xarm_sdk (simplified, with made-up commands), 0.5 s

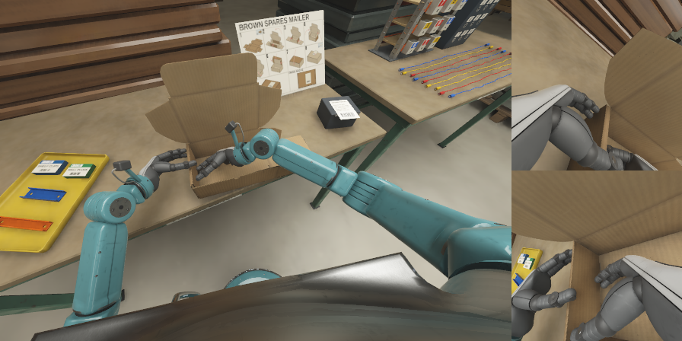R 469 100 873, -37 89 -25, 76 13 -64, 82, tips 15 -1 125, 21 96 126, 4 96 125. L 513 135 898, 38 -90 -22, -82 -44 36, 79, tips 15 1 125, 21 -94 126, 4 -94 125. Base. Head -10 56. Camera 152 -14 1310, 55 -10 -83, -18 -98 0
right.set_servo_cartesian([468.9, 100.2, 873.3, -111.6, -46.5, 38.7])
right.set_gripper_position(726)
right.move_thumb(14.9, -1.4, 124.7)
right.move_index(20.9, 95.7, 126.0)
right.move_middle(3.8, 95.6, 125.5)
left.set_servo_cartesian([513.5, 135.3, 898.3, 121.3, -64.7, -5.8])
left.set_gripper_position(703)
left.move_thumb(15.2, 0.6, 124.7)
left.move_index(21.3, -93.5, 125.5)
left.move_middle(4.0, -93.9, 125.4)
base.move(0.0, 0.0, 0.0)
head.move(-10.5, 55.8)

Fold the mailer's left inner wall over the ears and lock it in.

right.set_servo_cartesian([466.6, 100.8, 861.9, -109.4, -45.1, 38.3])
right.set_gripper_position(818)
right.move_thumb(14.8, -3.4, 124.7)
right.move_index(22.2, 93.9, 126.4)
right.move_middle(-3.4, 114.7, 121.4)
left.set_servo_cartesian([515.1, 136.8, 875.0, 121.3, -64.7, -6.3])
left.set_gripper_position(606)
left.move_thumb(14.3, -0.2, 124.5)
left.move_index(20.6, -93.6, 125.6)
left.move_middle(4.0, -94.1, 125.4)
base.move(0.1, 0.2, 0.0)
